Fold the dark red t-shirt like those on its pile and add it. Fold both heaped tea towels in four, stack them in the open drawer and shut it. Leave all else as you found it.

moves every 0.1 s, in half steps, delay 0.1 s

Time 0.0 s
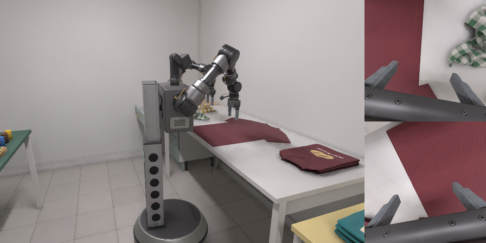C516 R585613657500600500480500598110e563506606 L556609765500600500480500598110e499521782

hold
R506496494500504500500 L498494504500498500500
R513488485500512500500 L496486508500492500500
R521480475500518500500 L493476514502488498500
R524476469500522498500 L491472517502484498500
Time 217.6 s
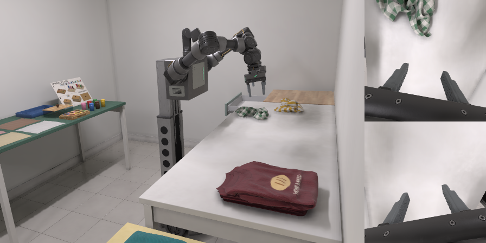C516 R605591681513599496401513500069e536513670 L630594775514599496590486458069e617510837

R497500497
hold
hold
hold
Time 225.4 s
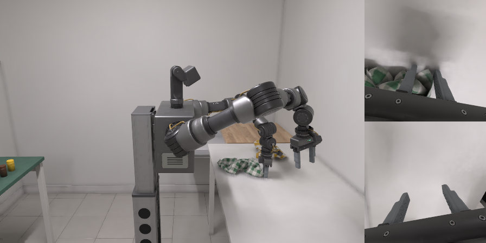C515 R627623521514599502410514459069e569545483 L622692636500600500491500400031e588588674

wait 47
L500500500500500500490
hold
hold
hold
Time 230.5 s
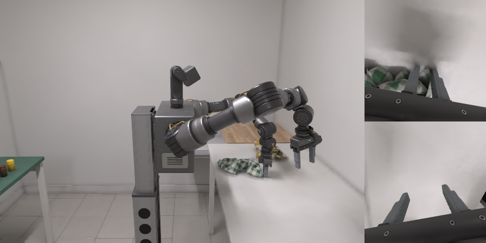C515 R627623521514599502410514459069e569545483 L622692636500600500491500400021e588588674

L500498500500500500497
hold
L500498500500500500492
L500500500
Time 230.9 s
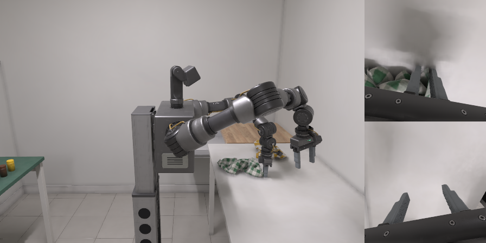C515 R627623521514599502410514459069e569545483 L622692636500600500491500400012e588588674

hold
hold
L500500500500500500495
L500500500500500500495
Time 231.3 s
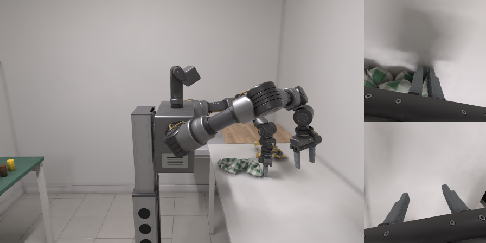C515 R627623521514599502410514459069e569545483 L622692636500600500491500400004e588588674

hold
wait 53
L496474502500500496500
L495446504499500494500e490452517
L495424504501500491500e484436524
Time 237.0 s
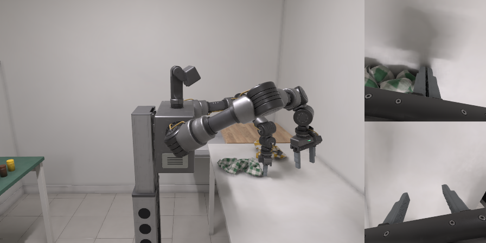C515 R628623521514599502410514459069e569545483 L622689636501600500491500400002e588587675

L493420505501500491500
L493418503500500489500
L494412502501500487500
L491408499500500485500
